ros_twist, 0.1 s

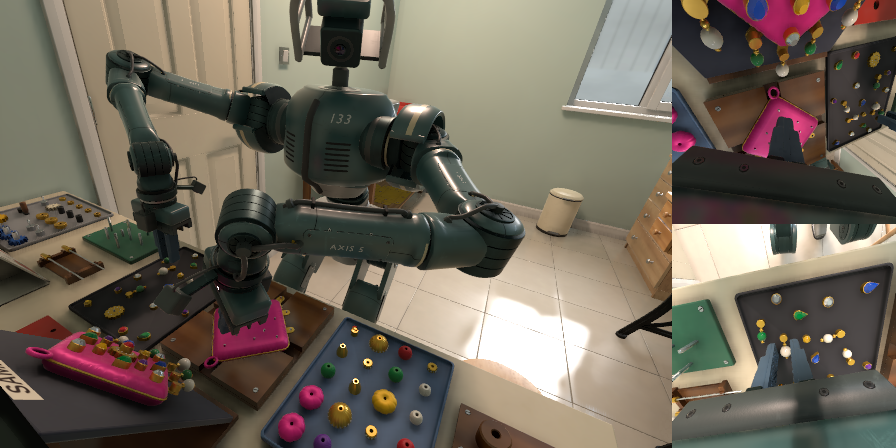R 407 -173 47, 0 0 -100, -10 100 0, 18. L 500 107 82, -6 -33 -94, -36 -87 33, 0. Base. Camera 740 411 451, -78 -43 -46, -51 86 7

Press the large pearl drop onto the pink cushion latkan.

right_twist: {linear: {x: 0.000, y: 0.001, z: -0.010}, angular: {x: -0.01, y: 0.01, z: -0.07}}
right_gripper: {position: 0.018}
left_twist: {linear: {x: 0.007, y: 0.005, z: -0.019}, angular: {x: 0.00, y: 0.00, z: 0.00}}
left_gripper: {position: 0.000}
cmd_vel: {linear: {x: 0.000, y: 0.000}, angular: {z: 0.00}}
